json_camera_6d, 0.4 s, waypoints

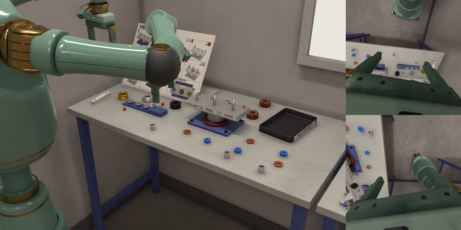R -28 -75 1204, 3 89 46, -38 43 -82, 110. L -251 -246 1371, 3 89 46, -72 -30 63, 110. Base. Camera 798, -3 -89 -46
{"right": {"position": [-0.028, -0.075, 1.204], "rotation": [0.926, 0.150, -0.347, -0.377, 0.432, -0.819], "gripper": 0.110}, "left": {"position": [-0.251, -0.246, 1.371], "rotation": [-0.694, 0.347, -0.630, -0.719, -0.301, 0.626], "gripper": 0.110}, "base": [0.000, 0.000, 0.000]}

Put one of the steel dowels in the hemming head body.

{"right": {"position": [-0.027, -0.074, 1.203], "rotation": [0.926, 0.149, -0.347, -0.377, 0.436, -0.817], "gripper": 0.110}, "left": {"position": [-0.250, -0.246, 1.371], "rotation": [-0.694, 0.348, -0.630, -0.719, -0.301, 0.626], "gripper": 0.110}, "base": [0.035, -0.031, 0.011]}
